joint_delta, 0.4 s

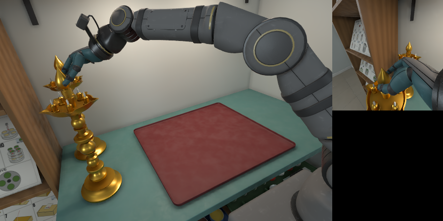R joints -28 33 13 54 25 42 25, 504 453 1254, -23 73 -65, 95 31 0, 16, tips 13 18 104, 13 58 105, 6 36 59. Torso joints 588. Base. Camera -20 394 1378, 82 -33 -47, -42 -90 -10

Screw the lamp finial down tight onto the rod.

R454458450561455442594485t504537484i506465482m500500496 B500500500
